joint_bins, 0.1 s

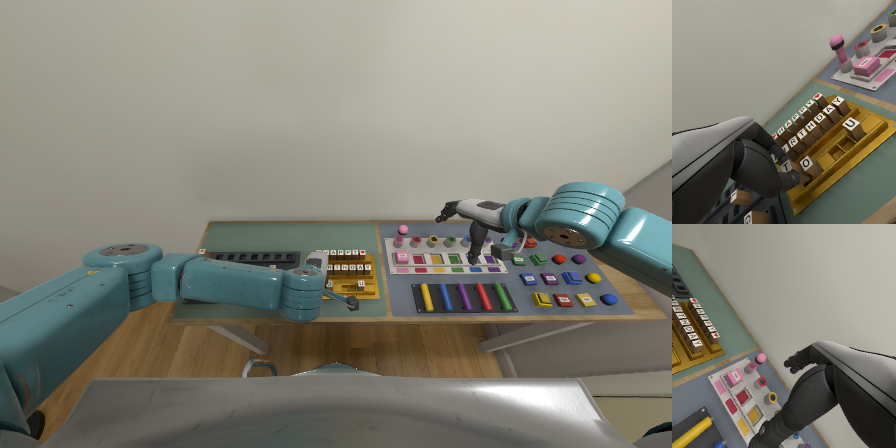R joints 27 70 -34 134 48 -66 39, 399 -272 202, 0 -1 -100, 96 30 0, 96, tips 15 -12 123, 21 106 124, 4 106 125. L joints 55 23 -97 119 11 -95 98, 349 39 74, 0 0 -100, -100 -1 0, 3, tips 15 -34 124, 16 -59 125, 7 -45 63. Torso joints 396. Base. Head 0 53. Camera 115 0 624, 61 0 -80, 0 -100 0

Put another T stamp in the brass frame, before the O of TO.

128 128 128 128 128 128 128 255 128 128 128 128 128 128 128 128 128 128 128 128 128 128 128 128 0 128 128 128 128 128 128 128 128 128 128 128 128 128 128 128
